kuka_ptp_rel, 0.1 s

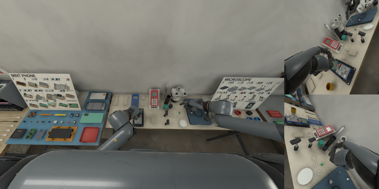R joints 17 96 -70 119 20 -6 50, 417 -327 133, -1 1 -100, 83 56 0, 0, tips 36 77 94, 30 110 121, 6 40 65, -13 37 60. L joints -17 26 -48 131 -10 -65 21, 353 49 146, 2 1 -100, -87 49 -1, 0, tips 35 -77 95, 30 -110 121, 6 -40 65, -13 -37 59. Torso joints 774. Base. Camera 121 1 757, 56 1 -83, 2 -100 0

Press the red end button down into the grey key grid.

L: PTP_REL {A1 -1.47, A2 -1.96, A3 0.34, A4 -3.92, A5 -3.53, A6 2.73, A7 3.57}
